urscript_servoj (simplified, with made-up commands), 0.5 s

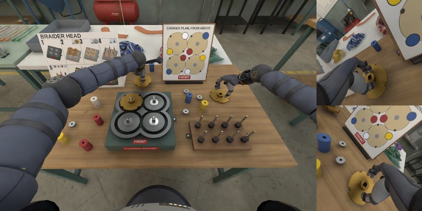R joints 65 56 -74 75 82 -45 -6, 644 -359 41, 0 0 -100, 93 37 0, 53, tips 15 13 124, 24 81 125, 6 81 125, -10 40 67, -22 39 60. L joints 78 12 -88 53 48 -62 63, 740 94 53, 0 0 -100, -98 -19 0, 24, tips 15 -29 125, 25 -68 125, 6 -70 125, -10 -40 62, -21 -40 56. Torso joints 685. Base. Head 0 52. Camera 128 0 569, 62 0 -79, 0 -100 0
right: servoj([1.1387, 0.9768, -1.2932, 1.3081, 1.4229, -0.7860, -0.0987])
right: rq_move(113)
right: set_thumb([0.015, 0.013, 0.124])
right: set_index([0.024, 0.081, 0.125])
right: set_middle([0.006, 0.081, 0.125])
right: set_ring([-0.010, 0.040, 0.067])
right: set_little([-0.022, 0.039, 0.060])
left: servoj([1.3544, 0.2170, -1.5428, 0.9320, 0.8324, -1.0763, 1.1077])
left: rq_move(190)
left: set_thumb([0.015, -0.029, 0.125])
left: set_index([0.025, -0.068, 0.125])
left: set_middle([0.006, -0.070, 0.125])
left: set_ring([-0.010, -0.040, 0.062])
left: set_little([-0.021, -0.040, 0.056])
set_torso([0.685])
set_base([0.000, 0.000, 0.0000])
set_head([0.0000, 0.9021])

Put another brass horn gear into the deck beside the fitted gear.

right: servoj([1.1377, 0.9787, -1.2936, 1.3116, 1.4206, -0.7836, -0.0961])
right: set_index([0.024, 0.082, 0.125])
right: set_middle([0.006, 0.081, 0.126])
right: set_little([-0.021, 0.039, 0.060])
left: servoj([1.4843, 0.3713, -1.5074, 1.4154, 0.8808, -1.3422, 1.2262])
left: rq_move(228)
left: set_thumb([0.019, -0.063, 0.110])
left: set_index([0.022, -0.050, 0.119])
left: set_middle([0.005, -0.052, 0.118])
left: set_ring([-0.010, -0.041, 0.058])
left: set_little([-0.021, -0.041, 0.052])
